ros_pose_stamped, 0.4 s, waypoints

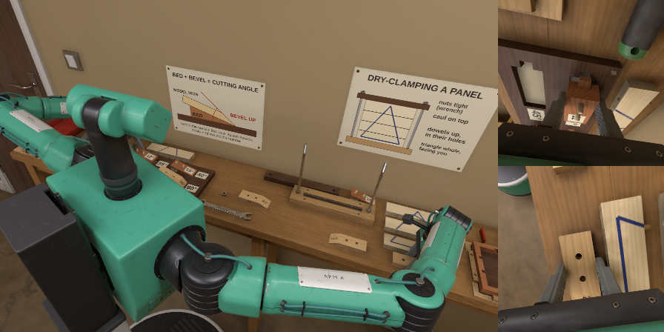R 661 -523 19, -8 20 -98, 93 37 0, 43. L 366 555 55, 14 -36 -92, 93 37 0, 43. Base. Camera -155 -550 885, 59 52 -62, 68 -74 2
right_pose: {position: {x: 0.6612, y: -0.5233, z: 0.0188}, orientation: {x: -0.559, y: -0.822, z: -0.061, w: 0.089}}
right_gripper: {position: 0.0428}
left_pose: {position: {x: 0.3660, y: 0.5551, z: 0.0550}, orientation: {x: 0.551, y: 0.811, z: -0.112, w: 0.163}}
left_gripper: {position: 0.0429}
base: {forward: 0.0000, left: 0.0000, turn_left: 0.000}

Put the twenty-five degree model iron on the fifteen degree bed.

right_pose: {position: {x: 0.6610, y: -0.5232, z: 0.0170}, orientation: {x: -0.559, y: -0.822, z: -0.060, w: 0.089}}
right_gripper: {position: 0.0329}
left_pose: {position: {x: 0.3669, y: 0.5553, z: 0.0453}, orientation: {x: 0.552, y: 0.813, z: -0.105, w: 0.153}}
left_gripper: {position: 0.0329}
